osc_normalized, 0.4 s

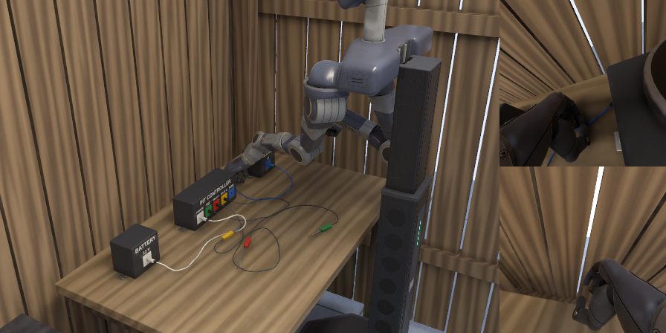R 356 -400 132, 46 -8 -88, -17 -98 0, 11, tips 17 29 106, 17 66 108, 7 43 74, -10 40 66, -21 39 59. L 576 -83 -4, 5 -10 -99, -92 -40 -1, 0, tips 18 -38 106, 19 -52 108, 6 -44 74, -10 -40 66, -21 -39 59. Base. Camera -503 1583 1048, 47 -77 -44, -86 -51 -1

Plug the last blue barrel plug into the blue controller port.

[0.000, 0.000, 0.000, 0.000, 0.000, 0.000, 0.77, 0.000, 0.000, 0.000, 0.000, 0.000, 0.000, 0.000, 0.000, 0.000, 0.000, 0.000, 0.000, 0.000, 0.000, 0.000, 0.000, 0.000, -0.003, 0.000, 0.000, 0.000, 0.99, 0.003, -0.012, -0.008, 0.005, 0.012, -0.008, 0.001, -0.001, -0.023, 0.000, 0.000, -0.024, 0.005, -0.003, -0.014, 0.000, 0.000, 0.000]
